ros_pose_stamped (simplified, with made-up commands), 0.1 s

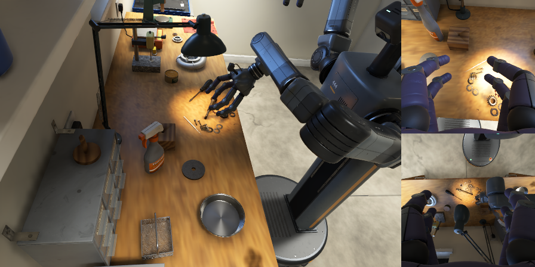R 356 -225 554, 1 1 -100, 0 100 1, 151, tips 22 -87 176, 22 87 176, -22 87 176, -22 -87 176. L 552 -90 181, 68 3 -74, 4 -100 0, 78, tips 22 49 176, 22 -48 176, -22 -48 176, -22 48 176. Camera 738 664 811, -14 -67 -73, -99 8 11
right_pose: {position: {x: 0.3559, y: -0.2246, z: 0.5535}, orientation: {x: 0.001, y: 1.000, z: 0.004, w: 0.005}}
right_gripper: {position: 0.1513}
right_thumb: {thumb_x: 0.0221, thumb_y: -0.0874, thumb_z: 0.1760}
right_index: {index_x: 0.0221, index_y: 0.0872, index_z: 0.1761}
right_middle: {middle_x: -0.0221, middle_y: 0.0872, middle_z: 0.1761}
right_ring: {ring_x: -0.0221, ring_y: -0.0872, ring_z: 0.1761}
left_pose: {position: {x: 0.5522, y: -0.0904, z: 0.1810}, orientation: {x: -0.932, y: -0.020, z: -0.363, w: 0.009}}
left_gripper: {position: 0.0780}
left_thumb: {thumb_x: 0.0221, thumb_y: 0.0488, thumb_z: 0.1764}
left_index: {index_x: 0.0221, index_y: -0.0485, index_z: 0.1762}
left_middle: {middle_x: -0.0221, middle_y: -0.0482, middle_z: 0.1761}
left_ring: {ring_x: -0.0221, ring_y: 0.0483, ring_z: 0.1758}

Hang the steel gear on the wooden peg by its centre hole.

right_pose: {position: {x: 0.3558, y: -0.2246, z: 0.5535}, orientation: {x: 0.001, y: 1.000, z: 0.004, w: 0.005}}
left_pose: {position: {x: 0.5279, y: -0.1273, z: 0.1509}, orientation: {x: -0.932, y: -0.020, z: -0.363, w: 0.009}}
left_gripper: {position: 0.0782}
left_thumb: {thumb_x: 0.0221, thumb_y: 0.0488, thumb_z: 0.1763}
left_index: {index_x: 0.0221, index_y: -0.0487, index_z: 0.1763}
left_middle: {middle_x: -0.0221, middle_y: -0.0477, middle_z: 0.1762}
left_ring: {ring_x: -0.0221, ring_y: 0.0491, ring_z: 0.1764}
